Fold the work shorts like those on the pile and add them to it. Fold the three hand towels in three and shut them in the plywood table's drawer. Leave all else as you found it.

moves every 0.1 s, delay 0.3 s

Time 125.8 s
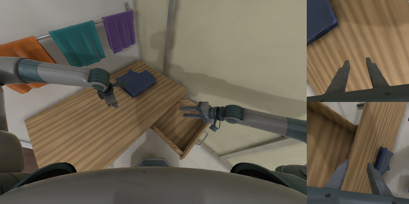C554 R546644335435564541446423534051e661578260 L438634345488597523542526413045e368547317 E500554

B502511582
B502511582
B502511581
B501511579
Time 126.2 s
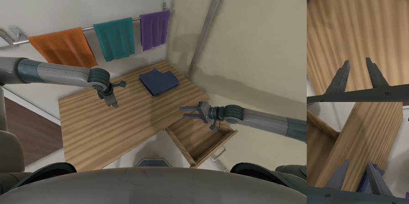C554 R546644335435564541446423534051e659578264 L438634345488597523542526413045e365547314 E500554

B501510576
B502510572
B502509567
B501508560
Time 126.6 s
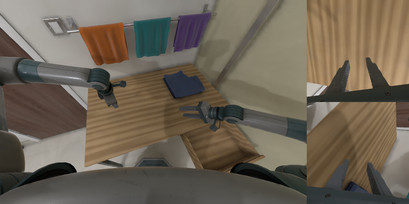C554 R546644335435564541446423535051e661578259 L438634344489597523543526413045e368547317 E500554

B501507552
B501506543
B501505534
B501503525
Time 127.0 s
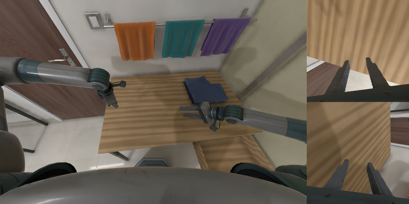C554 R546644335435564541446423535051e661578261 L438634345489597523543526413045e368547316 E500554

B501502516
hold
hold
hold
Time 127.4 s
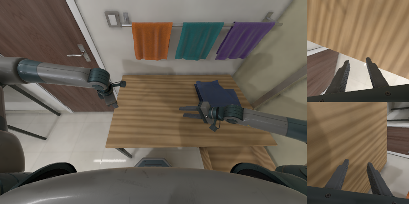C554 R546644335435564541446423535051e660578263 L438634345489597524543526413045e366547315 E500554

hold
hold
L500499501501500500500
L504497512506502502500
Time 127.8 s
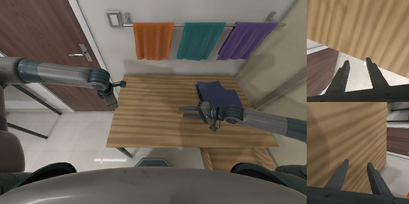C554 R546644335435564541446423535051e659578264 L438634345489597523542526413045e365547314 E500554

L509494524512505504500
L513492534517507505500
L515492537519507505503
L515491537519507505500
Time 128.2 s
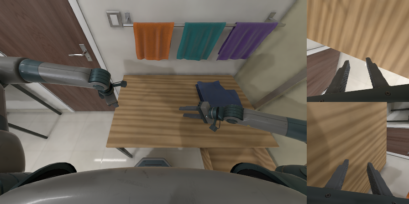C554 R546644335435564541446423534051e659578264 L439633347488595527541530414045e366547314 E500554

L515491537519507505500e521503517
L515490537519507506500
L515490537519507506500
L515489536519508506500
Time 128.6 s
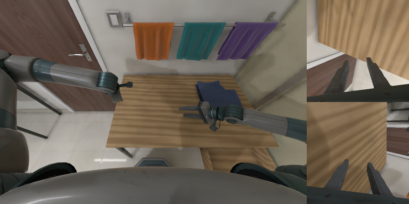C554 R546644335435564541446423535051e659578264 L444631360485586548531550419048e372549320 E500554

L515489536519508505500
L515489536519507505500
L515489536519507505503e519509511
L516489535519507505500e519507511
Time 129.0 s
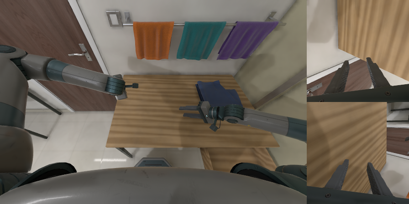C554 R546643335435564541446423535051e659578264 L449627373484572567520569430048e379549325 E500554

L516489534519507505500
L515490529520506504500
L513490522521504503500
L513490517522503502500
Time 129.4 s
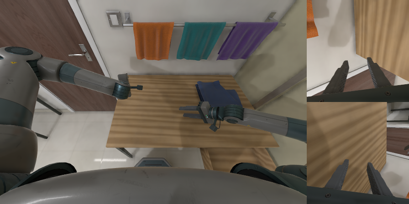C554 R546644335435564541446423535051e659578264 L455624386486554583510584446051e385553329 E500554

L513489515523503501500e520522507
L513490515523503501500
L513490514523503501500e518527504
L514490514523503501500e514534500
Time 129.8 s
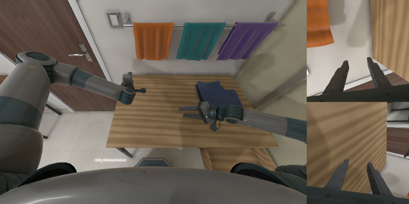C554 R546644335435564541446423535051e659578264 L460621395489532594505595469051e391559332 E500554

L514490513523503501500e513539497
L513489513523503501500e512539495
L512490512522503502500e512540493
L513490512522503502500e513538493
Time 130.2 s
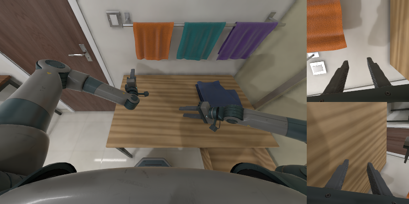C554 R546644335435564541446423535051e659578264 L465617400492505600503600495051e397568334 E500555

L513490511522503502500e515537493
L513490511523503501500e518534493
L513490510523503501500e522529495
L513491510522503501500e526528496
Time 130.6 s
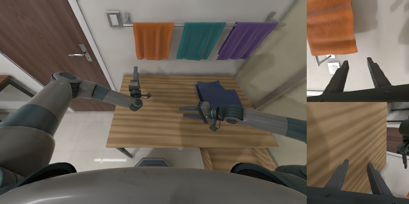C554 R546644335435564541446423535051e659578264 L470614405495478597501598522051e402581332 E500554

L513491509521503502500e525527495
L509494505514502501500
hold
L500498499502500500500
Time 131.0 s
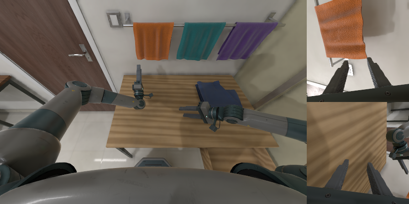C554 R546644335435564541446423535051e659578264 L475611409499452588501588548051e409592330 E500554

hold
hold
R495483503
R492468506
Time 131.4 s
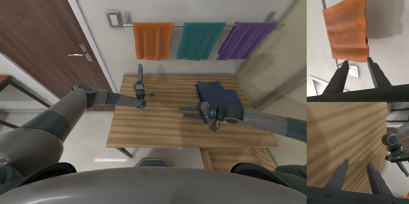C554 R546644335435564541446423534051e659578264 L477610410500444583500583556051e413597329 E500554

R489455509
R488453509 L498499499
R488452510
R488453510
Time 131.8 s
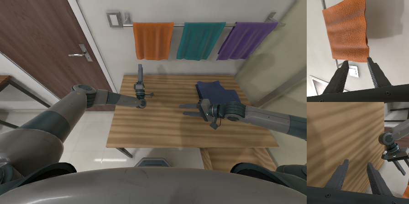C554 R544638336435564541446423535051e659577265 L477610410500444583500583556051e413597329 E500554

R488453510
R489455509
R492468506
R495483502
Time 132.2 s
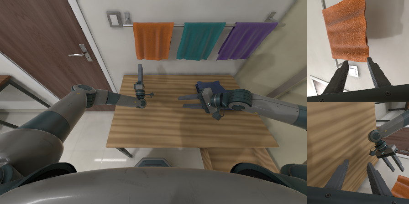C554 R541621340435564541446423535051e658574270 L476610410500444583500583556051e413597329 E500554

hold
hold
hold
hold
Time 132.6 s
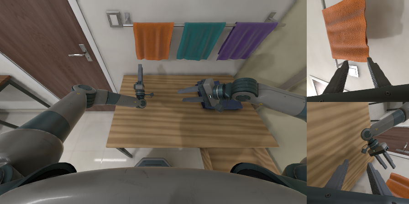C554 R539611342435564541446423535051e657571275 L477610410500444583500583556051e413597329 E500554

R495498497499500502500e499498503
R490497495496501505500e500498504
R483494491493501510500e498499505
R476490488490502514500e497502506
R469487485486502518500e497503508
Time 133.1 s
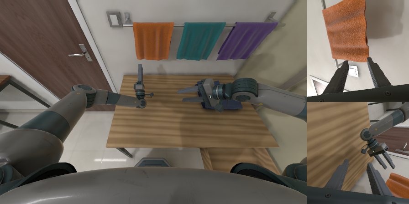C554 R538611342434564541447423535051e657571275 L476610410500444583500583556051e413597329 E500554

R464482483482503522500e495503511
R461478482478504526500e494503512
R459472482474505529500e494503513
R460468483470506531500e493503514
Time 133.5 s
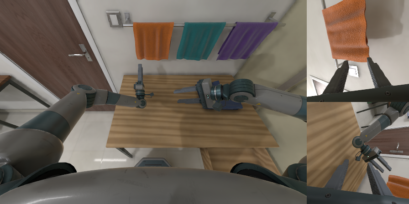C554 R530608338425556534462420547051e656571277 L476610410500444583500583556051e413597329 E500554

R462463486467507533500e493502515
R465460490463508535500e492502516
R470458497460509536500e491502517
R476458504457509536500e490502518
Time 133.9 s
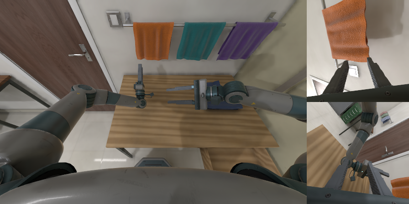C554 R516599333410537524492432573051e654572281 L476610410500444583500583556051e413597329 E500554

R482459512456510536500e489502519
R489463520455510535500e489501519
R495469528455512535500e488501520
R502478534455512534500e488501519
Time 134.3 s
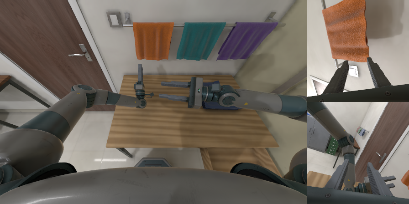C554 R507585332403508524522478595051e652572286 L477610410500444583500583556051e413597329 E500554

R508486539456513533500e489501518
R514495542458514531500e489499517
R518503543461515529500e490498517
R522511541464516527500e491497516
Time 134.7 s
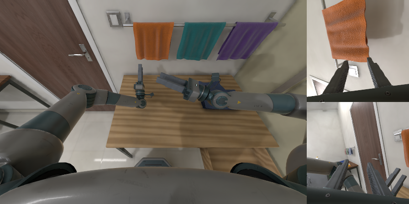C554 R506575343409485539530542586051e648572293 L477610410500444583500583556051e413597329 E500554

R524516538467516524500e490497515
R525520534471516522500e491497514
R525521530475515519500e492497512
R524521525479514516500e492497511
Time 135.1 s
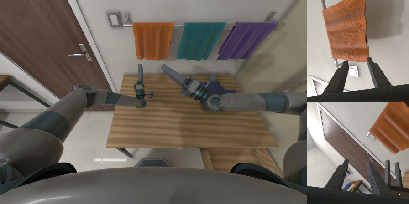C554 R513576358425480563519584550051e645571298 L477610410500444583500583556051e413597329 E500554

R522519520482512514500e493497509
R519516515486511511500e494498508
R515513510490509508500e495498507
R510509506493506505500e496498505
